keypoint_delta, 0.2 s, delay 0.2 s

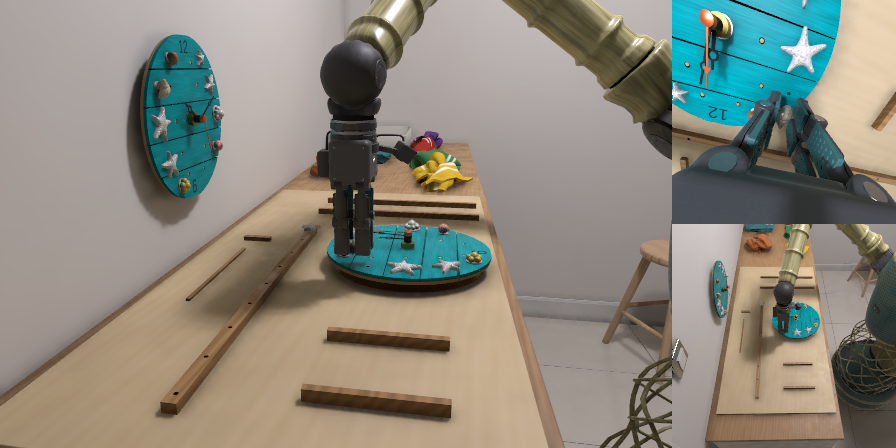R 24 239 736, 1 100 0, -20 0 -98, 19. Base. Camera 317, 0 28 96, 100 1 0

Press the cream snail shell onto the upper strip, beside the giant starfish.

R520505494499501494502501508
